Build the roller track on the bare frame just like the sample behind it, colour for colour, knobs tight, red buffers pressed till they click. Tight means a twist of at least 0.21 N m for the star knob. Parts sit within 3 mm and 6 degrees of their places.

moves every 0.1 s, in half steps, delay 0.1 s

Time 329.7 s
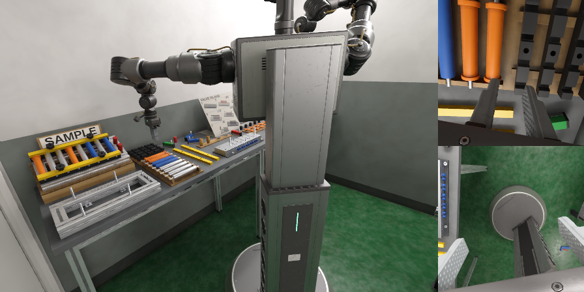C522 R601529532499600501592501461110e664449534 L402604544500600499439500580029e403508490

R543498500500510500500e509410376 L477508494500490500500
R544498499501512498500e487402363 L478508493500492500500
R543496500500512500500e469416375 L477510494500492500500
R545498504500512500500e465436394 L478512497500492500500
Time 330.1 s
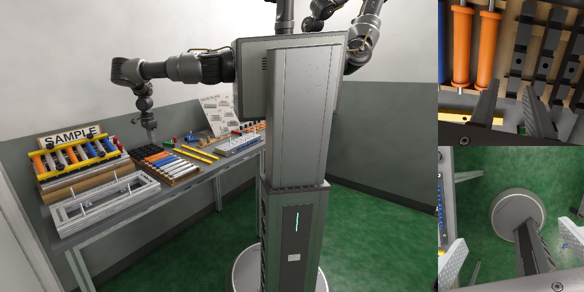C522 R610529533500600500589500455110e667435513 L397606543500600500434500575029e403509490

R550498508500514500500e482462423 L483510500500492500500
R559500506500516500500e521496459 L488512499
R555500504500514500500e545518484 L494508498502496501500
R544502503500510500500e546524497 L498502499
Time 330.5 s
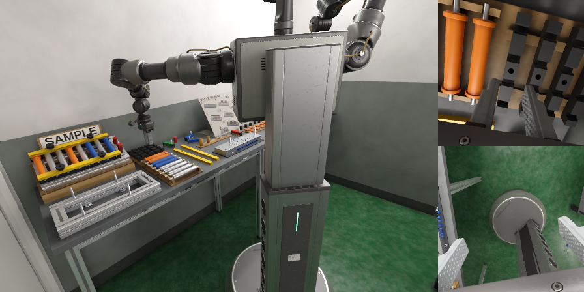C522 R619529534500600500585500447110e665427497 L393609542500600500431501572029e403509490

R526502501e526516501
hold
L497502501
hold
